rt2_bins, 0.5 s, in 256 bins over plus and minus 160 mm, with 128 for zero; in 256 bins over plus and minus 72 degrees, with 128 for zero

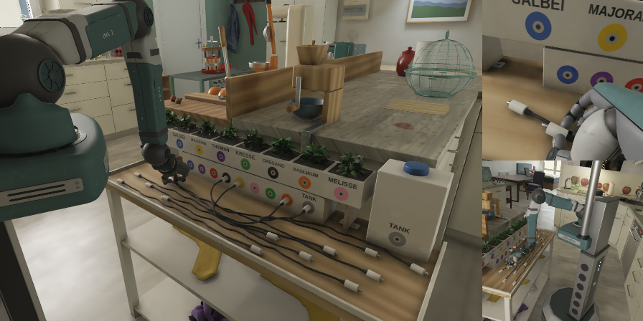R 359 432 3, -20 50 -85, 97 23 -9, 1, tips 18 36 106, 18 60 107, 7 43 70. Base. Camera 143 -571 504, 40 83 -39, 90 -44 -1

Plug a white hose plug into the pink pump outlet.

0 159 81 183 125 147 96 255 129 129 126 129 125 126 128 128 124 128 128 128
